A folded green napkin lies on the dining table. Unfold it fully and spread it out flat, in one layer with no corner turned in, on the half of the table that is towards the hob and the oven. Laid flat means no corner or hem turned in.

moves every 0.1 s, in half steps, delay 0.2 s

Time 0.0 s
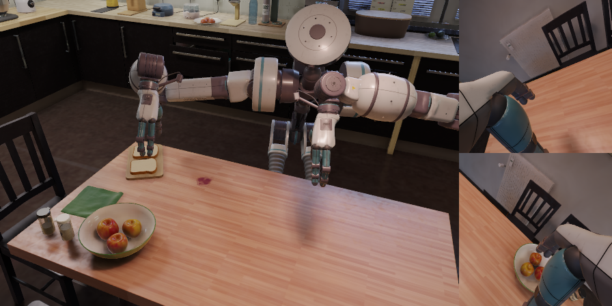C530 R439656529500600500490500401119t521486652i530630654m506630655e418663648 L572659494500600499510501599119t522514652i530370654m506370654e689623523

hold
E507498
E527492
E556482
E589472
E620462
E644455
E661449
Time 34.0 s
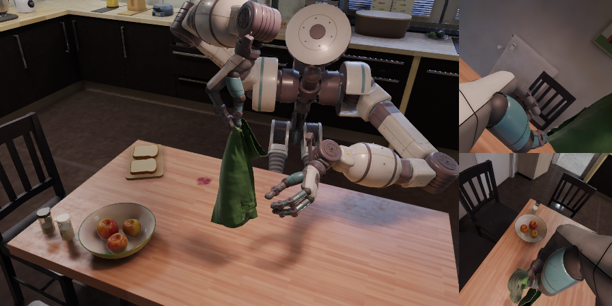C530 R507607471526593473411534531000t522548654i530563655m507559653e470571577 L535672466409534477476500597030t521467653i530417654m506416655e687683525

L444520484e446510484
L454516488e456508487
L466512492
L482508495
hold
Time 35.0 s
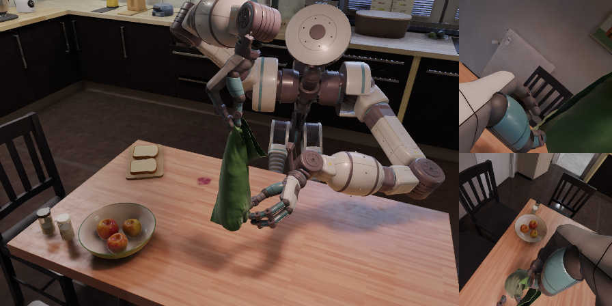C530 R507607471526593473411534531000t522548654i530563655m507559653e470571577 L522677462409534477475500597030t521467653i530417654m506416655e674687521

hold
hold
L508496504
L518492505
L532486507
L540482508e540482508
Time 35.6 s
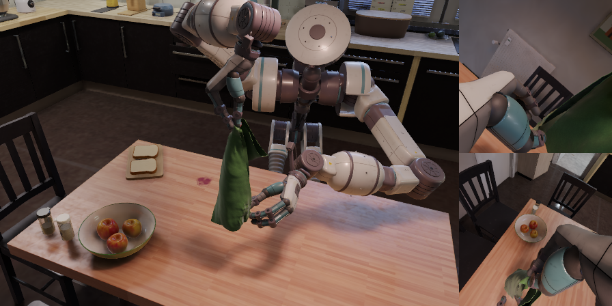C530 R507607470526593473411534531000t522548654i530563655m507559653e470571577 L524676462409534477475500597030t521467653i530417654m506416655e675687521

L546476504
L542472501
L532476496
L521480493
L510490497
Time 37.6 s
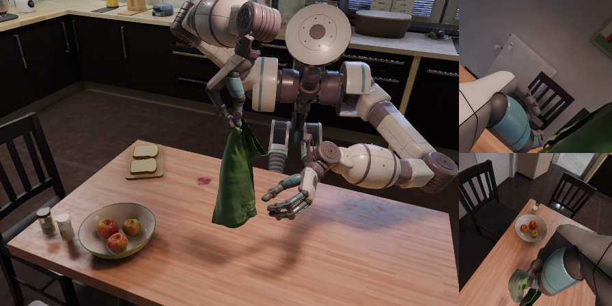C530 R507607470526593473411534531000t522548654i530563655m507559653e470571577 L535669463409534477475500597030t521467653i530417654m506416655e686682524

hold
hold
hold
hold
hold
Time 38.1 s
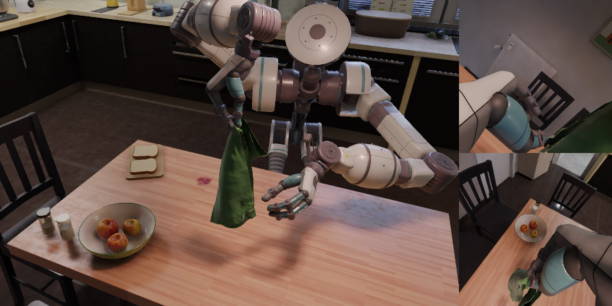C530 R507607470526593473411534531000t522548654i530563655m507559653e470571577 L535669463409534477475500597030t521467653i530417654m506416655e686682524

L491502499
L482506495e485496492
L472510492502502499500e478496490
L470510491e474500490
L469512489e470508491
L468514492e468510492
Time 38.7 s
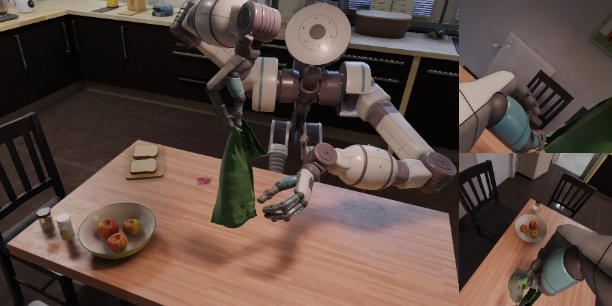C530 R507607470526593473411534531000t522548654i530563655m507559653e470571577 L530671461409534478476499597030t521467653i530417654m506416655e682682522

L469516489e468510493
L472518490e471510495
L475518489
L480514492
L488508495
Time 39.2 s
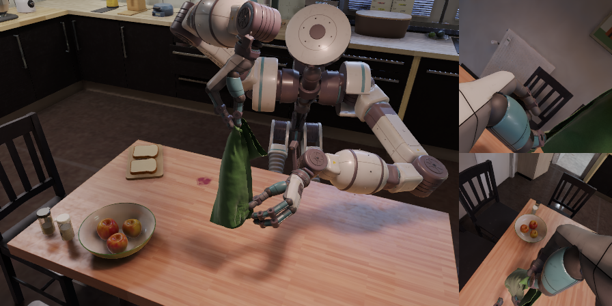C530 R507607471526593473411534531000t522548654i530563655m507559653e470571577 L523674459409534478476499597030t521467653i530417654m506416655e676684520

hold
hold
hold
hold
hold
hold
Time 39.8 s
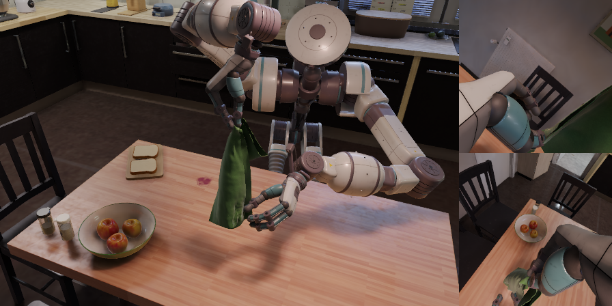C530 R507607470526593473411534531000t522548654i530563655m507559653e470571577 L521676458409534478476499597030t521467653i530417654m506416655e673685520

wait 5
L502500506
L502500514498498501500
L502500520
L499500523
L494500521e497498499
L490500516
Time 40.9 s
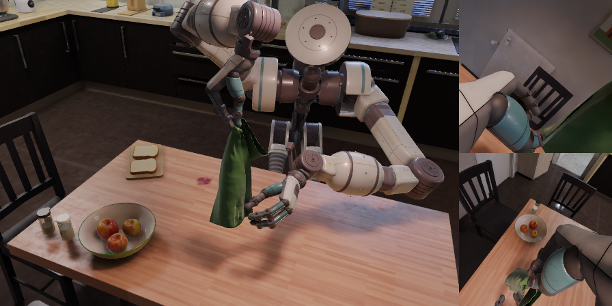C530 R507607471526593473411534531000t522548654i530563655m507559653e470571577 L522676461409534477475500597030t521467653i530417654m506416655e673686521

L492500509
hold
L500500500
hold
hold
hold
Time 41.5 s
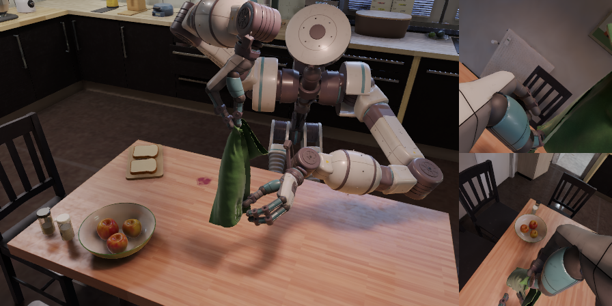C530 R507607470526593473411534531000t522548654i530563655m507559653e470571577 L520676464409534477475500597030t521467653i530417654m506416655e672687520

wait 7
L509498503499500498500
L520496508
L526494508
L524496509
L515498506
hold
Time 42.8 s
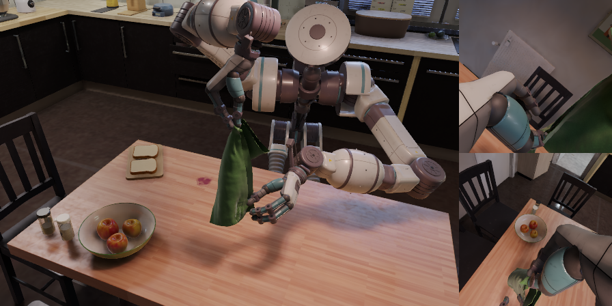C530 R507607471526593473411534531000t522548654i530563655m507559653e470571577 L523675465409535477475501597030t521467653i530417654m506416655e675686521

hold
hold
hold
hold
hold
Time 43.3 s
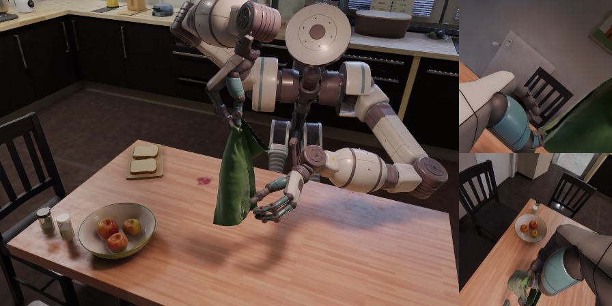C530 R507607470526593473411534531000t522548654i530563655m507559653e470571577 L525675466409535477475501597030t521467653i530417654m506416655e677686522

hold
hold
hold
hold
hold
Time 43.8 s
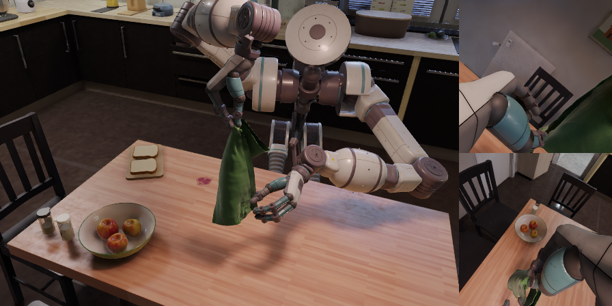C530 R507607470526593473411534531000t522548654i530563655m507559653e470571577 L525675466409535477475501597030t521467653i530417654m506416655e677686522

hold
hold
hold
hold
hold
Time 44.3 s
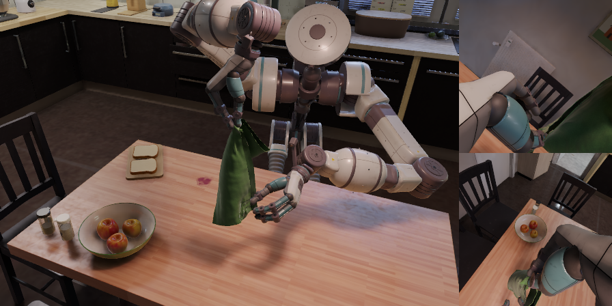C530 R507607470526593473411534531000t522548654i530563655m507559653e470571577 L525675466409535477475501597030t521467653i530417654m506416655e677686522

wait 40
L496500506500498500500
L489500512503492501500
L483504512503484501500e462512493
L478506505500476500500e444514491
L477506499500470500500e433514488
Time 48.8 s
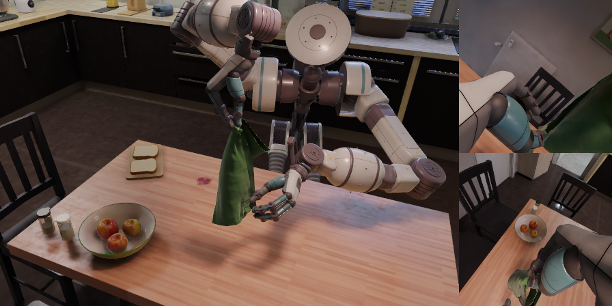C530 R507607471526593473411534531000t522548654i530563655m507559653e470571577 L524675467410534472470499596030t521467653i530417654m506417655e673688521

L478506497500470500500
L484504495500472500500
L488502495499476498500
L493500498
L496502499500494500500
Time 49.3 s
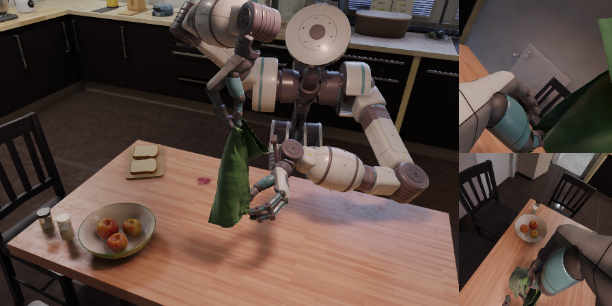C530 R507607470526593473411534531000t522548654i530563655m507559653e470571577 L520676466418534454451499587030t521467653i530417654m506417655e661691519

hold
hold
hold
hold
hold
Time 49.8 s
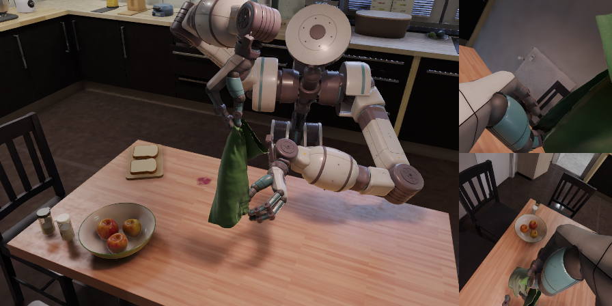C530 R507607470526593473411534531000t522548654i530563655m507559653e470571577 L519676465420534450447500585030t521467653i530417654m506417655e656692519

hold
hold
hold
hold
hold
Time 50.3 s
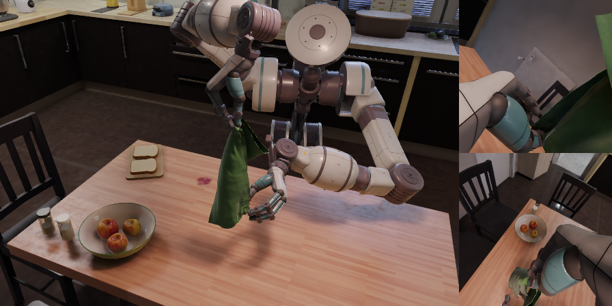C530 R507607470526593473411534531000t522548654i530563655m507559653e470571577 L519676465420534450447500585030t521467653i530417654m506417655e656692519

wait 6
Lt500497500m500502500
Lt500494500i500504500m500505500
Lm500505500
Lt500495500i500504500m500505500
Lt500496500i500504500m500505500
Lt500496500i500504500m500505500
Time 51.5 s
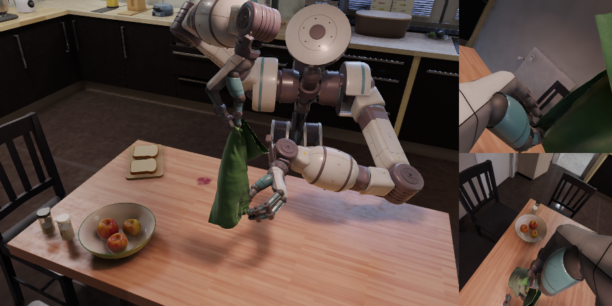C530 R507607471526593473411534531000t522548654i530563655m507559653e470571577 L519676465420534450447500585019t522461653i530421654m506422655e656692519

Lt500496500i500504500m500505500
Lt500496500i500504500m500505500
Lt500496500i500504500m500506500
Lt500496500i500504500m500506500
Lt499496500i500504500m500506500
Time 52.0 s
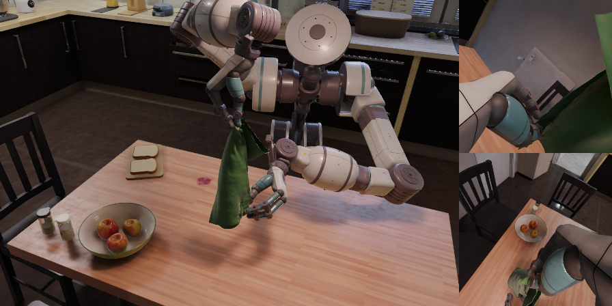C530 R507607471526593473411534531000t522548654i530563655m507559653e470571577 L519676465420534450447500585006t522455653i530427654m506430655e656692519

Lt499496500i500504500m500506500
Lt500495500i500505500m500506500
Lt500495500i500505500
Lt500494500i500505500
Lt500495499i500506499
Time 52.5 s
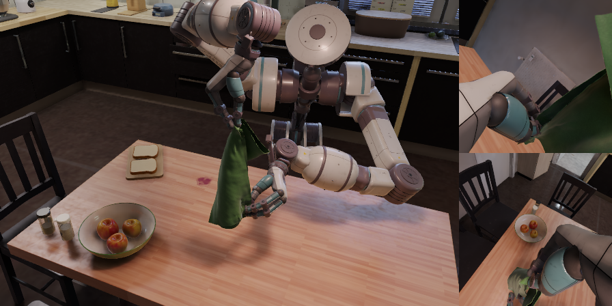C530 R507607471526593473411534531000t522548654i530563655m507559653e470571577 L519676465420534450447500585000t521450654i530432655m506438656e656692519

Lt500496498
Lt501481493i500513495m501507496
Lt503467486i499521490m501511493
Lt505457479i498527486m501514491
hold
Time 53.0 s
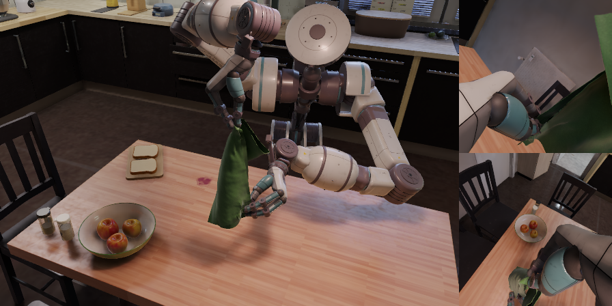C530 R507607471526593473411534531000t522548654i530563655m507559653e470571577 L519676465420534450447500585000t521449654i531435655m506438655e656692519

hold
hold
R500502500498496501500 L504496499501502497500
R497504499499492503500 L508494498i497526487
R496508499495486504500 L514490498503504495500
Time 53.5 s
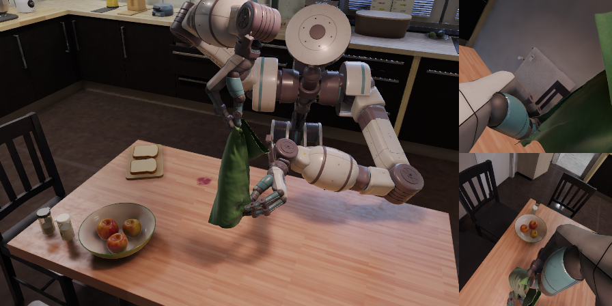C530 R507607470526593473411534530000t522548654i530563655m507559653e470571578 L519676465420535451447500585000t521448654i531435655m510437655e657691519

R496510501494480506500 L518488498504508492500e526474496
R494514502492472509500 L524482496505510490500e535464493
R494516502492466509500 L528478495505510488500e540462493
R492520502490464509500 L530478496506512487500e541464495
R492520501489464510500 L532474494506512487500e541462497
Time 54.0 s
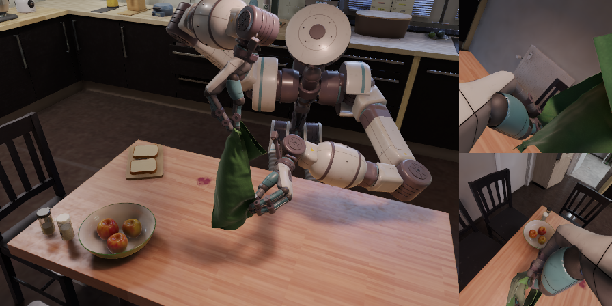C530 R506610471526593473405529510000t522548654i530563655m507559653e465573581 L524673465420542457453500588000t521448654i531435655m510437655e663685518

R492522502488464508500 L534474495506512485500e544458498
R493522504487464506500 L536472495506514485500e544454498
R491524505487464506500 L539470491507516483500e542450499
R491526505487462506500 L539470490509516482500e542448499
R492526502487462504500 L538466488508518480500e538442500
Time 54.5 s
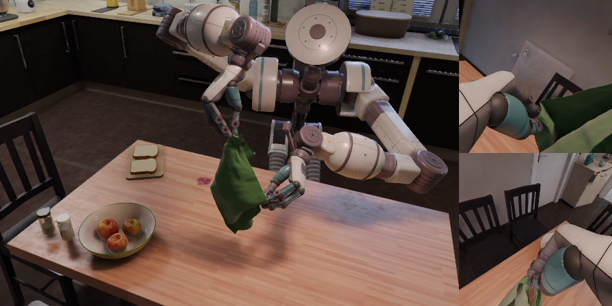C530 R504616471528592472405521477000t521548654i530563655m507560653e454579589 L533667464422554468463501593000t521448654i531435655m510437655e674675517

R493526504487464504500 L536466488506520479500e539442502
R493526504485464505500 L536464486505522477500
R495528504485464505500 L534466487505522475500
R497532503485468501500 L535462484504524473500
R499534503487474498500 L535458484503526472500
